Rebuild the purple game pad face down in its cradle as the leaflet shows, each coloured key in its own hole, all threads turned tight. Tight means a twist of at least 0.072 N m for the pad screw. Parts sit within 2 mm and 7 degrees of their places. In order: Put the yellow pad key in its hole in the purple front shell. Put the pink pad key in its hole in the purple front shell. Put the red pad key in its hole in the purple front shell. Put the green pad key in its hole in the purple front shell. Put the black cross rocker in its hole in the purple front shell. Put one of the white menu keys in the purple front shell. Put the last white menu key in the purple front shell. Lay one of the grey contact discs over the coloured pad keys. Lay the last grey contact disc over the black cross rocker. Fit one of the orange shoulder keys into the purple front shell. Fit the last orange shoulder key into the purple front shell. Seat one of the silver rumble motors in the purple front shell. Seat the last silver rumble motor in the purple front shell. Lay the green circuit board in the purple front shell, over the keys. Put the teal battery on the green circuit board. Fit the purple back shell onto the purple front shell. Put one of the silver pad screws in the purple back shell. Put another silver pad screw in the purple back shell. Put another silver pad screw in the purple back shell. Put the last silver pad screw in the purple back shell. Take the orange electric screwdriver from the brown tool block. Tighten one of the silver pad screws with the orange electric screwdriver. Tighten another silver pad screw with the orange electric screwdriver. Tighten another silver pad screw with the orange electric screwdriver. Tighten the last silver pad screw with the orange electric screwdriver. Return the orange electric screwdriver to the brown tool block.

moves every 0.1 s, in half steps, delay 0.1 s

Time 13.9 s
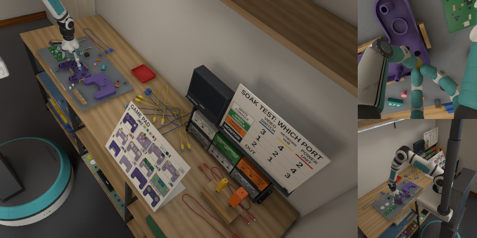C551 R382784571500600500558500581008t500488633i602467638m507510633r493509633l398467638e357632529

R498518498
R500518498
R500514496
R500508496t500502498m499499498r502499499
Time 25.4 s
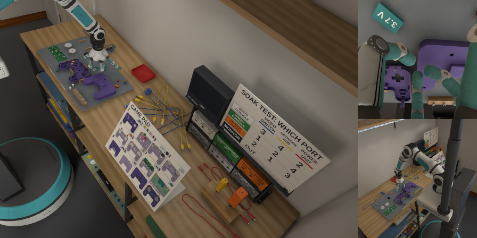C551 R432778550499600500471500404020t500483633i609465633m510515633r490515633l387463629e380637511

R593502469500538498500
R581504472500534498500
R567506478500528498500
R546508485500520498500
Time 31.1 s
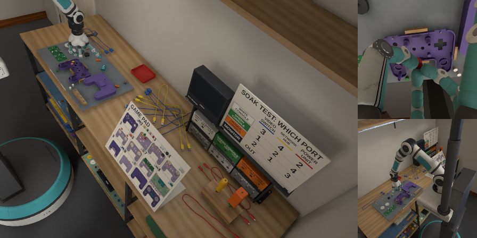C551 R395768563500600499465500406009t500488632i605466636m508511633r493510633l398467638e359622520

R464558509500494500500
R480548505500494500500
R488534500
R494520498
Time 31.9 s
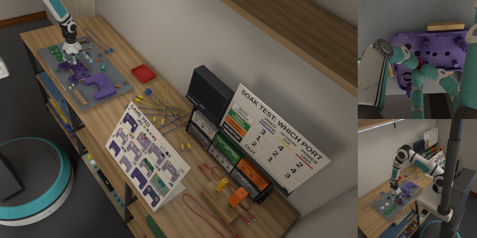C551 R387783566500600499470500405009t500488632i605466636m508511633r493510633l398467638e360631526

hold
hold
hold
hold
R500506498
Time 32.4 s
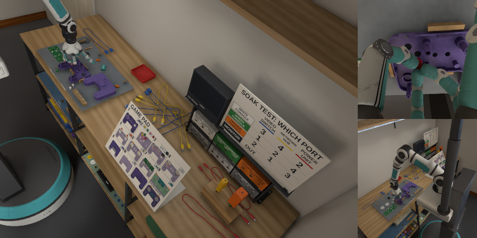C551 R387783566500600500470500405009t500488632i605466636m508511633r493510633l398467638e360630526

R500514496
R500518496
R500518496
R500514498
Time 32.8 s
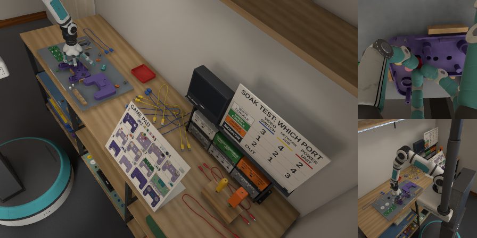C551 R387787566500600500470500405009t500488632i605466636m508511633r493510633l398467638e361634528

R500508498t500501499
Rt500501500i501500500m499499499r501500500
R500500498t500499500m500501500r499500500
Rm501501500r499501500
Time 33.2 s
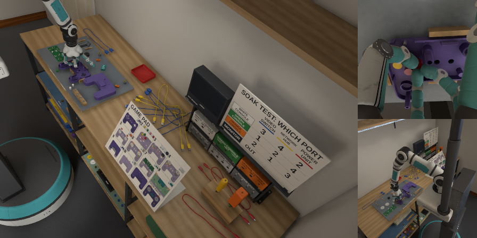C551 R387789566500600500470500405009t500488633i605466636m508511633r493510633l398467638e361635528

Rt500498500i500500501
Rt500496500i503499497m502502500r498503500l495499496
Rt500497500i505498496l492498494
Rm501501500l492497493
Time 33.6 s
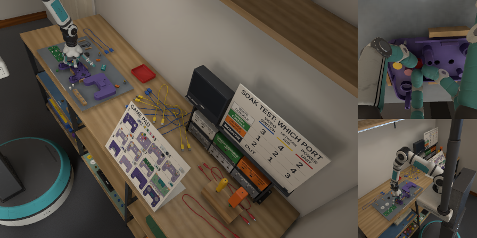C551 R387789566500600500470500405014t500485633i606466635m509512633r491512633l396466636e361635528

Ri507497494l494498495
Ri504499497l496499497
Ri503499497l497499498
hold
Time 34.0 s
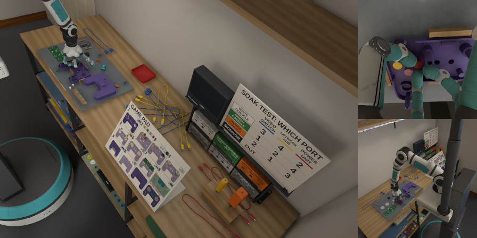C551 R387789566500600500470500405016t500484633i612464630m509513633r490513633l388464630e361635528

Ri502499498
hold
Rl499500499
R500498496
hold
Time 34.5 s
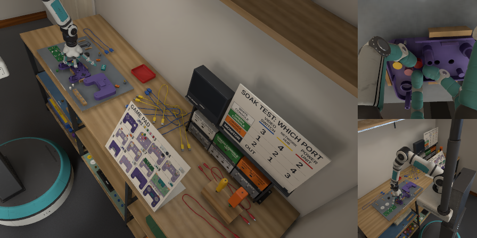C551 R387789566500600500470500405016t500484633i613463629m509513633r490513633l389464631e361635528

Rl498499498
hold
hold
R498488496500488500500t500498500m501502500r499502499l499500499
R496478496500476502500
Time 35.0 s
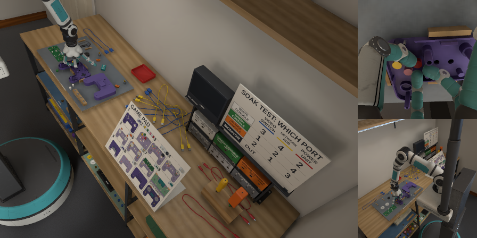C551 R387789566500600500471500404016t500484633i613463629m509513633r490513633l387463629e361635528

R488472490500464502500t500498500
R479470481500452500500
R467472475500442500500l498499498
R459480469500434500500
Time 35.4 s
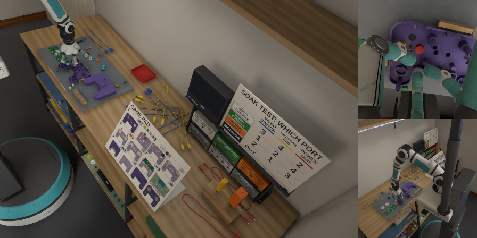C551 R383783563500600500502500400020t500482633i613463629m510514633r489515632l389464631e359629526

R455488465500432500500
R453494463500432500500l500500499
R453498465500434500500
R455500467500438500500
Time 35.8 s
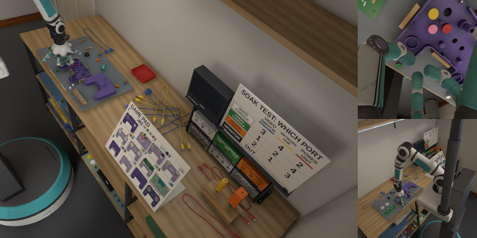C551 R372781555500600500558500418020t500482633i613463629m510514633r489515632l389464631e353622524

R463498471500446502500l496499497
R469498475500456502500l496499496
R479498481500470500500
R486498488500480500500l499500499
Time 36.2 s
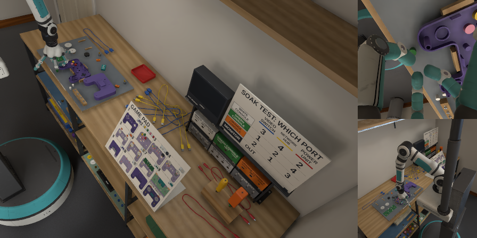C551 R365781550500600500582500443020t500482633i613463629m510514633r489515632l388464629e351620524

R492498494
R496498496500498500500
hold
hold
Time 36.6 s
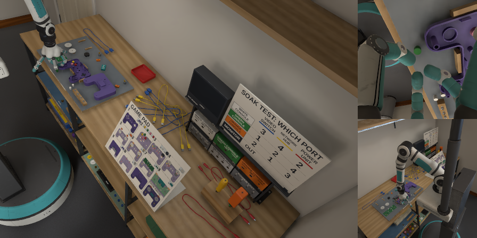C551 R364781549500600500584500446020t500482633i613463629m510514633r489515632l387464629e350620524

R502512498
R502526498
R500536498
R500538498
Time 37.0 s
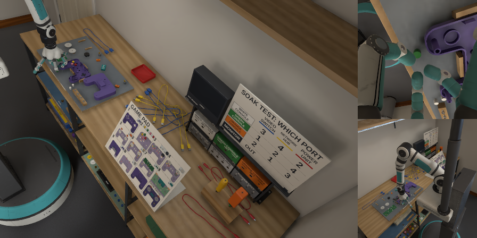C551 R364785549500600500584500446020t500482633i613463629m510514633r489515632l387464629e351623526

R500528498
R500518498
hold
hold
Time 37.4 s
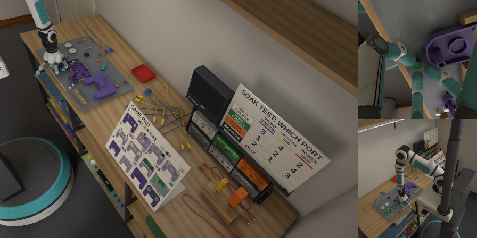C551 R364791550500600500584500446020t500482633i613463629m510514633r489515632l387464629e353629529

Rt500502500m499498500r501499500
Rt500505500m497496500r503496500
Rm497496500
Rt500505500m497496500r503496500
Rt500505500m497496500r503496500
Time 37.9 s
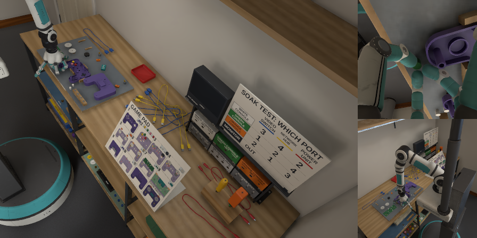C551 R364791550500600500584500446012t500487633i613463629m508511633r492512632l387464629e353629529

Rt500505500m497496500r503496500
Rt500501499m499499499r501499499
Rt500502497i497501502m499498497r501498497l504501503
Ri496501504l506502505
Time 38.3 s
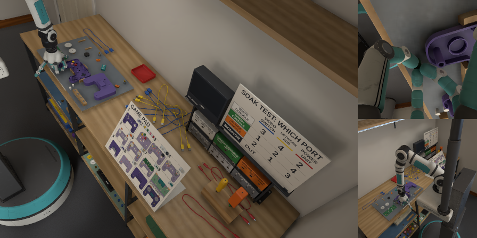C551 R364790550500600500584500446008t500489633i613463629m507509634r492511634l387464629e353629529

Rt500502498i496501504l506502505
Ri498501502m499499499
Rl504501503
Ri499501501l504501503
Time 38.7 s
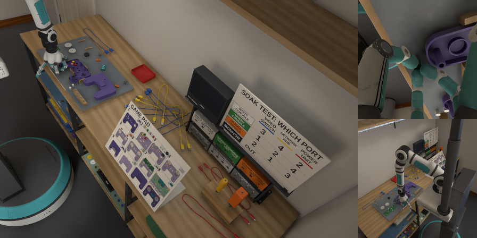C551 R364791550500600500584500446009t500488633i608465634m507509633r492511632l394466635e353629529

hold
R500486498500498500500l503501502
R500472498500494502500
R502462500500472502500
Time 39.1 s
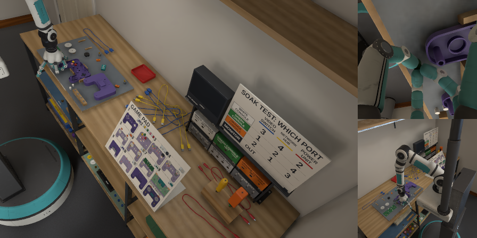C551 R364789550500600500585500447009t500488633i607466635m507509633r492511632l397467637e353628529

R508458504500448502500
R516458510498434502500
R521462519498426502500
R529470525498422500500
